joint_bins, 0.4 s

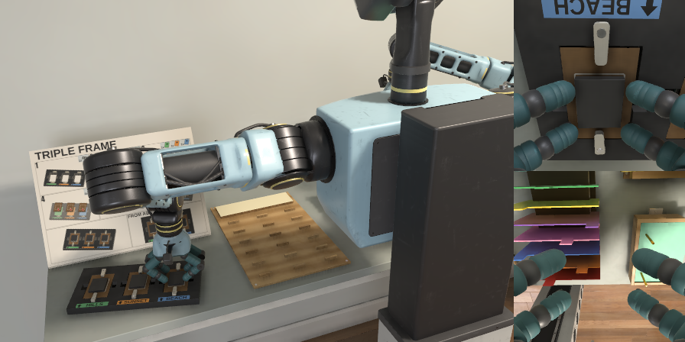R joints 81 58 -64 121 -85 108 -28, 399 -213 241, 0 0 -100, 0 -100 0, 45, tips 19 -30 115, 19 30 115, -19 30 115, -19 -30 115. L joints 51 101 -84 123 76 -59 -78, 300 421 11, 1 0 -100, 26 96 1, 33, tips 19 25 110, 19 -24 109, -19 -24 110, -19 24 110. Torso joints 696. Base. Camera -674 511 726, 87 -27 -42, -32 -95 -5

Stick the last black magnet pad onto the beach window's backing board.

128 128 128 128 128 128 128 102 128 128 128 128 128 128 128 128 128 128 128 128 130 133 133 133 133 122 126 84 128 128 128 128 128 128 128 128 128 128 128 128 128 128 128 128
